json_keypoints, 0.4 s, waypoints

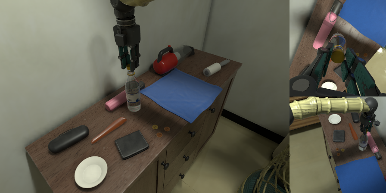R 423 -863 244, 0 0 -100, -24 97 0, 28. Camera 821 -407 587, -55 -53 -65, -67 74 -3
{"arm": {"points": [423.8, -862.1, 364.4, 429.1, -886.1, 244.5, 417.5, -839.1, 244.3]}}

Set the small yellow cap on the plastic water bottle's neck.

{"arm": {"points": [423.9, -862.2, 347.7, 428.1, -881.5, 227.7, 418.9, -844.1, 227.6]}}
